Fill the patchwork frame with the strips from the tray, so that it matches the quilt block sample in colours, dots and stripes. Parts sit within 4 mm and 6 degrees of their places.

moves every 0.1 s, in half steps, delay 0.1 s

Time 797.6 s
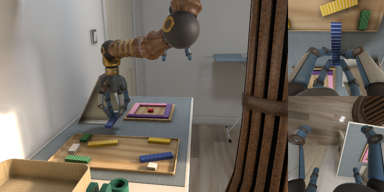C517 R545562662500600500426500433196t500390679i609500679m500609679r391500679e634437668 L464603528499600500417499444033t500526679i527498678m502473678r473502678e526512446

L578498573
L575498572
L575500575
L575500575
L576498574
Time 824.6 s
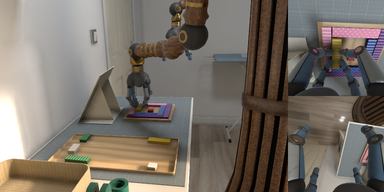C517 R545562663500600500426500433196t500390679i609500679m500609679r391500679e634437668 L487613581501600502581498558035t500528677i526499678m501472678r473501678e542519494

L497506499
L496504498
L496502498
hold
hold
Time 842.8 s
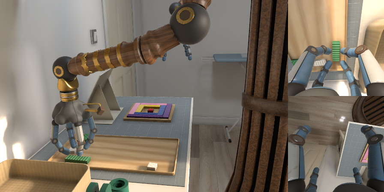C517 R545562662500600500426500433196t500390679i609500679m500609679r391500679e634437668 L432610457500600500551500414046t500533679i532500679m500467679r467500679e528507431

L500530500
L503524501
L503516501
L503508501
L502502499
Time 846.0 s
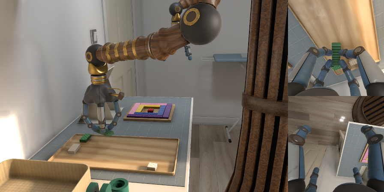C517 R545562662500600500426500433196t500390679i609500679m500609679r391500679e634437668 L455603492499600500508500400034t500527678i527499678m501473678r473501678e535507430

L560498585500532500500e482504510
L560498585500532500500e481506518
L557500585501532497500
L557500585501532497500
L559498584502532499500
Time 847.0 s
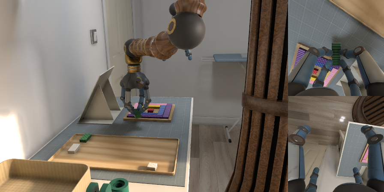C517 R545562663500600500426500433196t500390679i609500679m500609679r391500679e634437668 L486603540499600500448499414034t500527678i527499678m501473678r472501678e527513446

L559498584500532500500
L559498584500532500500
L559500584500532500500
L555504581501530502500
L550512570501526502500
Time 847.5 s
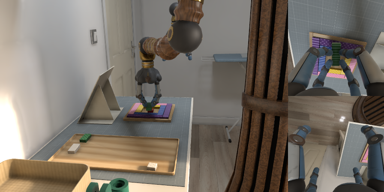C517 R545562663500600500426500433196t500390679i609500679m500609679r391500679e634437668 L502604564499600499425499434034t500527678i527499678m501473678r472501678e531518465

L541518557500522500500
L526520535502514499500
L514520517503508501500
L503512505
hold
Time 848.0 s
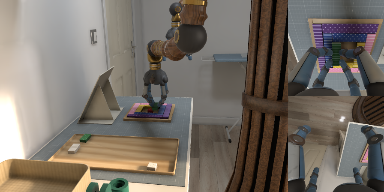C517 R545562663500600500426500433196t500390679i609500679m500609679r391500679e634437668 L508609573499600500417499444034t500527678i527499678m501473678r472501678e536519474

hold
hold
L501500497500500500500
hold
L502500499
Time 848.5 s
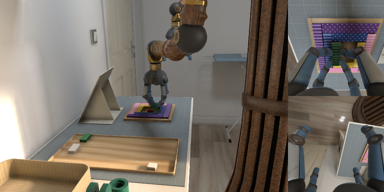C517 R545562663500600500426500433196t500390679i609500679m500609679r391500679e634437668 L508609573499600500417499444034t500527678i527499678m501473678r472501678e536519474

L501506502498498501500
L501510502
L501510502498498501500
L500510500
L501510497
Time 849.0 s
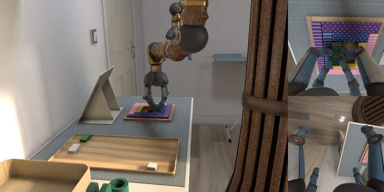C517 R545562663500600500426500433196t500390679i609500679m500609679r391500679e634437668 L508611574499600498418498443034t500527678i527499678m501473678r472501678e538519477

L499508496
L499506496
L499506496
L499504496
hold
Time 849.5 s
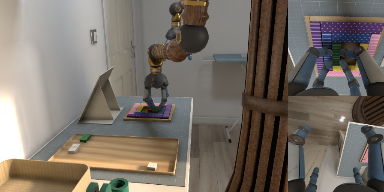C517 R545562663500600500426500433196t500390679i609500679m500609679r391500679e634437668 L508614574498600498418498443034t500527678i527499678m501473678r472501678e538519477

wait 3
L499500496
L498500494
hold
hold
Li497501499
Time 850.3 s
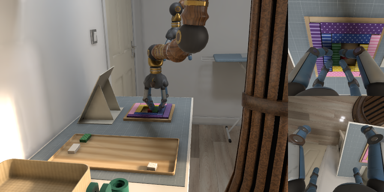C517 R545562663500600500426500433196t500390679i609500679m500609679r391500679e634437668 L508614574498600498418498443034t500527678i527499678m501473678r472501678e538519477

Lt500501500i499501499m499501499r501499499
Lt500504500i503501500m499497500r498499500
Lt500506501i506501501m499495501r495499501
Lm499494501r495499501
hold
Lm499495501
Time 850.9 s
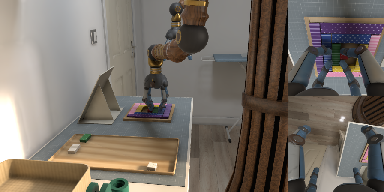C517 R545562663500600500426500433196t500390679i609500679m500609679r391500679e634437668 L508614573498600498418498443044t500532679i532500679m500469678r467500679e538519477

Lm499496501
Lm499496502
hold
Lm499496502
L501498497
L501486497
L498472494
L485462478m501501500e481496479
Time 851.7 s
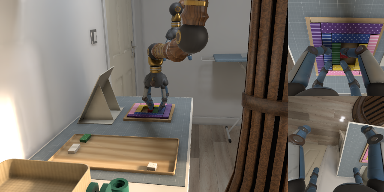C517 R545562663500600500426500433196t500390679i609500679m500609679r391500679e634437668 L508612573498600498418498443048t500533679i532500679m499465680r467500679e538519476

L469460461m501503499e470494462
L451468441502502499500
L438478426
L431488419
L429494420499502498500
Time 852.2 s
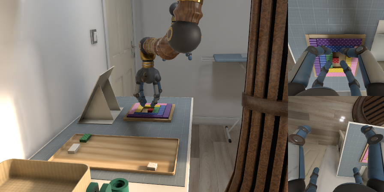C517 R545562662500600500426500433196t500390679i609500679m500609679r391500679e634437668 L494603557498600499418498443046t500533679i532500679m500467679r467500679e528516460

L430498422e472484451
L430500424e472482451
L428500425
L425498425502500499500
L425498425502502499500
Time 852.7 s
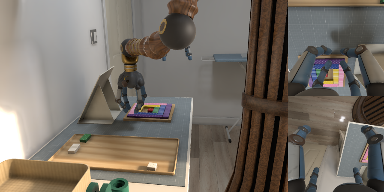C517 R545562663500600500426500433196t500390679i609500679m500609679r391500679e634437668 L474603537499600499417499444046t500533679i532500679m500467679r467500679e521511446

L426500427
L424500430
L423498432
L421498433500502500500e469482480
L419498434e464480483
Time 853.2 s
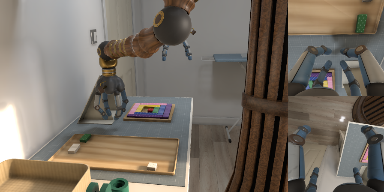C517 R545562662500600500426500433196t500390679i609500679m500609679r391500679e634437668 L453603518500600499416500446046t500533679i532500679m500467679r467500679e515507438

L419502437
L421504440501500502500
L431510448
L443516459
L463520474
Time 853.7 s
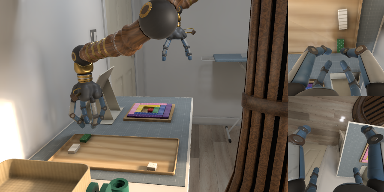C517 R545562662500600500426500433196t500390679i609500679m500609679r391500679e634437668 L434605503500600500416500446046t500533679i532500679m500467679r467500679e508503436

L483520485501502502500
L496512493
hold
hold
hold
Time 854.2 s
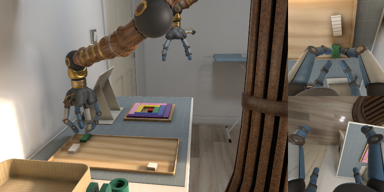C517 R545562662500600500426500433196t500390679i609500679m500609679r391500679e634437668 L430609501500600500415500447046t500533679i532500679m500467679r467500679e504502437

L502498499
hold
L503498501
hold
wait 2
L503512501500496500500
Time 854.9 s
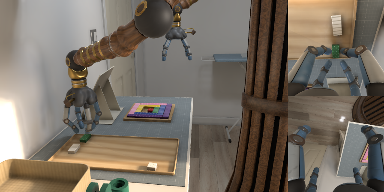C517 R545562662500600500426500433196t500390679i609500679m500609679r391500679e634437668 L430609501500600500415500447046t500533679i532500679m500467679r467500679e505502437

L503526501
L503528501498498501500
L502524499498498501500
L503516501
L503508498
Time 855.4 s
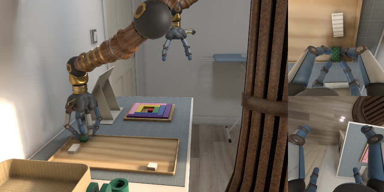C517 R545562662500600500426500433196t500390679i609500679m500609679r391500679e634437668 L430616501500600500417500444046t500533679i532500679m500467679r467500679e504503441

hold
hold
hold
Lt500495500i495500500m500506500r506500500
hold
Lt500495500i495500500m500506500r506500500
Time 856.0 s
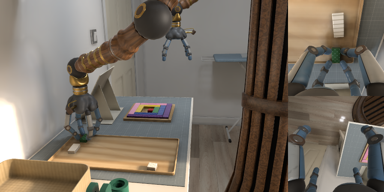C517 R545562662500600500426500433196t500390679i609500679m500609679r391500679e634437668 L430616501500600500417500445041t500530679i530500679m500469679r469500679e504503441

Lt500499500i495500500m500501499r501500499
Lt500497498i496500498m500505497r505500497
L502500499m499505497r506500497
Li496501497
Li497501498
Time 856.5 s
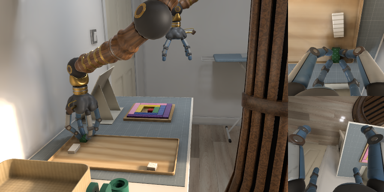C517 R545562662500600500426500433196t500390679i609500679m500609679r391500679e634437668 L430616501500600500417500445034t500526678i527499678m501473678r473501679e504503441

Lm499504499
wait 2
L502498499
L502494499
L502482499
L504468499
L516456509500492500500
L529452519500484500500e525510498
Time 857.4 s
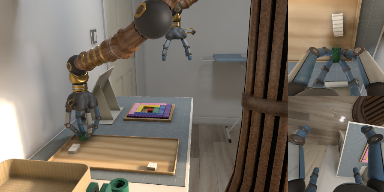C517 R545562662500600500426500433196t500390679i609500679m500609679r391500679e634437668 L430611501499600500417499444034t500527678i527499678m502473679r473502678e506503438

L547460531499476498500e538520510
L558472540499468498500
L562482545500464500500
L561490548500464500500
L560496549499464498500
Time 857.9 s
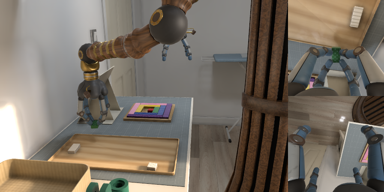C517 R545562662500600500426500433196t500390679i609500679m500609679r391500679e634437668 L442603510499600500433499426034t500527678i527499678m502473679r473502678e516508440

L558498547499464498500
L557498549499464498500
L557498549499464498500
L556500551500464500500
L555500550500466500500
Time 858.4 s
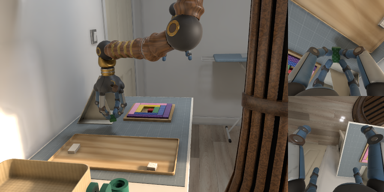C517 R545562662500600500426500433196t500390679i609500679m500609679r391500679e634437668 L459603525500600499466499406034t500527678i527499678m502473679r473502678e530515451

L555498552500466500500
L552498552499464498500
L551500555499464498500
L550500553500466500500
L550498553500466500500
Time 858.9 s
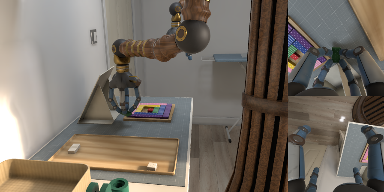C517 R545562663500600500426500433196t500390679i609500679m500609679r391500679e634437668 L472603539500600499497499400034t500527678i527499678m502473679r473502678e535517458

L548498554500464500500
L548498557500464500500
L548500557501466497500
L547504555499466498500
L547506555500466500500
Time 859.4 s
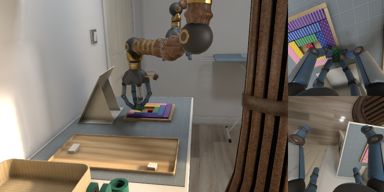C517 R545562663500600500426500433196t500390679i609500679m500609679r391500679e634437668 L485603554501600499530499405034t500527678i527499678m502473679r473502678e540519467

L541510550500470500500
L532516541500474500500
L522520529500482500500
L512520514502490499500
L506512506
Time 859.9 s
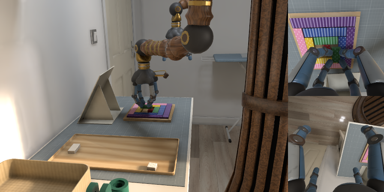C517 R545562663500600500426500433196t500390679i609500679m500609679r391500679e634437668 L495608568501600498555498417034t500527678i527499678m502473679r473502678e542520478

hold
L501498497501500502500
hold
hold
hold
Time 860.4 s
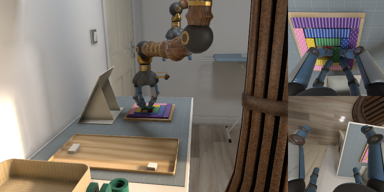C517 R545562663500600500426500433196t500390679i609500679m500609679r391500679e634437668 L496609568501600499556499417034t500527678i527499678m502473679r473502678e542520477

hold
L499500496
hold
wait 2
L496504498500498500500
L494508499
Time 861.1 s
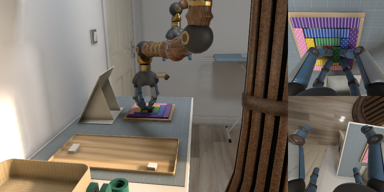C517 R545562663500600500426500433196t500390679i609500679m500609679r391500679e634437668 L495609568501600499556499417034t500527678i527499678m502473679r473502678e542520478

L497510499
L498510497
L498510497
L501510497
L501510497
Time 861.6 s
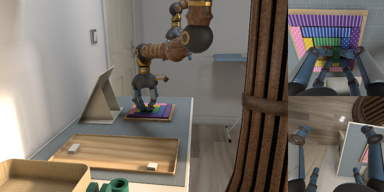C517 R545562663500600500426500433196t500390679i609500679m500609679r391500679e634437668 L495612568501600499557498418034t500527678i527499678m502473679r473502678e543520479

L501508497
L501504497
hold
L501500497
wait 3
Lt500499500i498501499m498503499r503498499
Lt500502500i501501500m498499499r499498499
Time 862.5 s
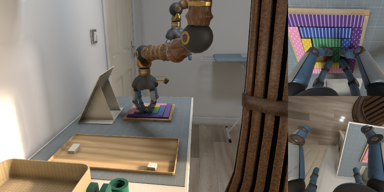C517 R545562663500600500426500433196t500390679i609500679m500609679r391500679e634437668 L495614568501600499557499418034t500527678i527499678m502473679r473502678e543520479

Lt500505501i505501501m498495500r495498500
Lt500506501i506501501m498494500r494498500
Lm499495501r495499501
hold
hold
hold
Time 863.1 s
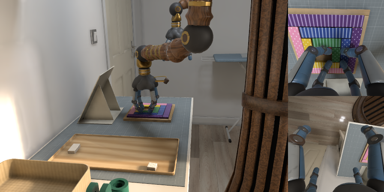C517 R545562663500600500426500433196t500390679i609500679m500609679r391500679e634437668 L495614568501600499557499418046t500533679i532500679m500467679r467500679e543520479

L501484497
L498468494
L485460478500508500500
L469460458500518500500e488498472
L454468439500528500500e484498462
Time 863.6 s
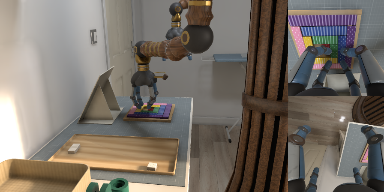C517 R545562663500600500426500433196t500390679i609500679m500609679r391500679e634437668 L493607565500600499553499415046t500533679i533500679m500467679r467500679e542520477

L441480424500534500500e487496458
L436490420502536499500e488496460
L436496420502538499500e487494463
L438498419500538500500e487494466
L439500420500536500500e485492467
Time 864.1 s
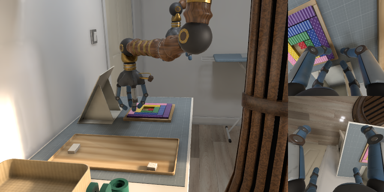C517 R545562663500600500426500433196t500390679i609500679m500609679r391500679e634437668 L475603543500600499518499402046t500533679i533500679m500467679r467500679e537518461

L439500420500536500500
L441500419500538500500
L441500419501538502500
L439498420501536502500
L439498420501536502500e468486464
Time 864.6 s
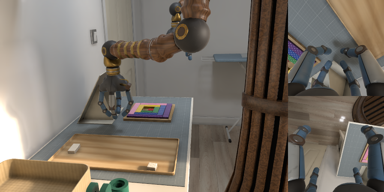C517 R545562662500600500426500433196t500390679i609500679m500609679r391500679e634437668 L458603521500600500483500402046t500533679i533500679m500467679r467500679e532515451

L439498420501536502500e460482459
L439500420500536500500e458478459
L439498420501536502500
L439498420501538502500
L439498420501538502500
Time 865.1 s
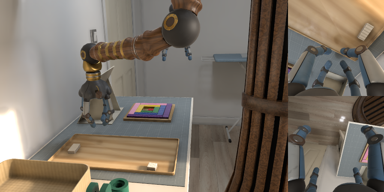C517 R545562662500600500426500433196t500390679i609500679m500609679r391500679e634437668 L442603502500600500452500412046t500533679i533500679m500467679r467500679e524510440

L442500421501536502500
L443504423501534502500
L449510431501532502500
L458516444501526502500
L473520463501518502500
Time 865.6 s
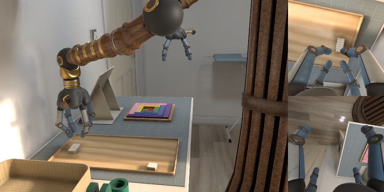C517 R545562662500600500426500433196t500390679i609500679m500609679r391500679e634437668 L426605482500600500426501433046t500533679i533500679m500467679r467500679e510500429

L485520478498510501500
L496510491
hold
L504498499501500502500
hold
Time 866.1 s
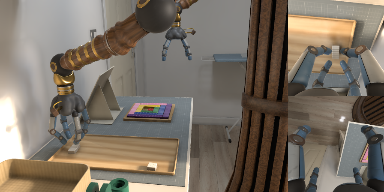C517 R545562662500600500426500433196t500390679i609500679m500609679r391500679e634437668 L423609478500600500422500438046t500533679i533500679m500467679r467500679e506498428

hold
hold
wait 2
L504496502
hold
hold
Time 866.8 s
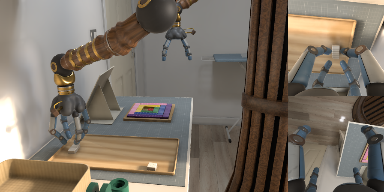C517 R545562662500600500426500433196t500390679i609500679m500609679r391500679e634437668 L423609478500600501422500438046t500533679i533500679m500467679r467500679e506498428

hold
L502514499
L503528501
L504530499498502501500
L503524498e496508519
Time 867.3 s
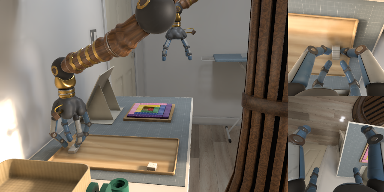C517 R545562662500600500426500433196t500390679i609500679m500609679r391500679e634437668 L423613478500600500421500438046t500533679i533500679m500467679r467500679e506499430

L503516501
L503508501
hold
hold
hold
Lt500495500i495500500m500505500r505500500
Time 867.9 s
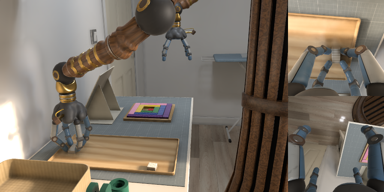C517 R545562662500600500426500433196t500390679i609500679m500609679r391500679e634437668 L424616478500600500421500439046t500533679i533500679m500467679r467500679e506500432

hold
Lt500495500i495500500m500506500r505500500
Lt500499499i498500499m500502499r502500499
Lt500497498i496500497m500505497r504500497
hold
Lt500497499i495501498m500505498r505500498
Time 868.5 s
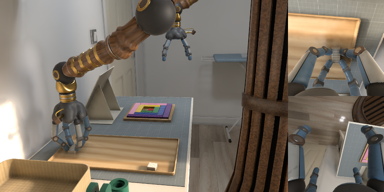C517 R545562662500600500426500433196t500390679i609500679m500609679r391500679e634437668 L424616478500600500421500439036t500528678i528499678m501472678r472501678e506500432

Li496501499
hold
Lr504499499
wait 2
L502498499
L502490499
L503476501
L509462506
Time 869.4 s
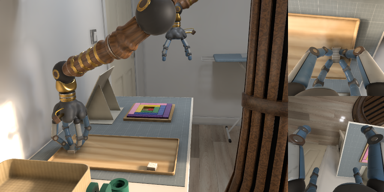C517 R545562662500600500426500433196t500390679i609500679m500609679r391500679e634437668 L424614478500600500421499439033t500527678i527499678m502473678r473502678e506499431

L518452517
L535452534
L554462555
L565476572
L567486578499502498500e523522523
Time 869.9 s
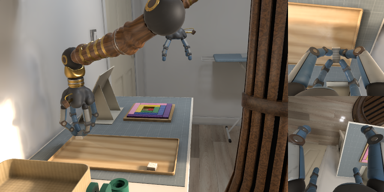C517 R545562662500600500426500433196t500390679i609500679m500609679r391500679e634437668 L432604487499600500421499439033t500527678i527499678m502473678r473502678e511500427

L566494576
L565498579502502499500
L564498577
L564498577500502500500
L562500579
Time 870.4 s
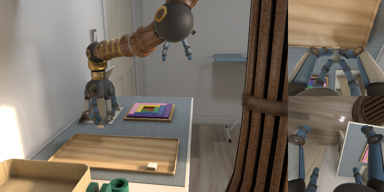C517 R545562662500600500426500433196t500390679i609500679m500609679r391500679e634437668 L451603511499600500420499440033t500527678i527499678m502473678r473502678e519506435

L562500581499502498500
L560498582
L559498584500502500500
L557500582
L556500583502502499500
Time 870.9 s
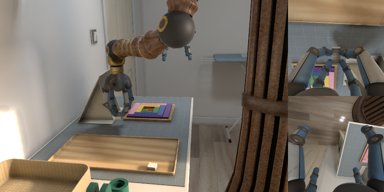C517 R545562663500600500426500433196t500390679i609500679m500609679r391500679e634437668 L466603532499600499419499441033t500527678i527499678m502473678r473502678e521511444

L556498583500502500500
L554498584
L553498582500502500500
L551498584
L552500585501502502500
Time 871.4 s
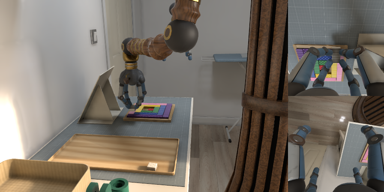C517 R545562663500600500426500433196t500390679i609500679m500609679r391500679e634437668 L482603558500600499418499442033t500527678i527499678m502473678r473502678e529517466

L552504585
L545508578501502502500
L539514565
L528518549
L516520528
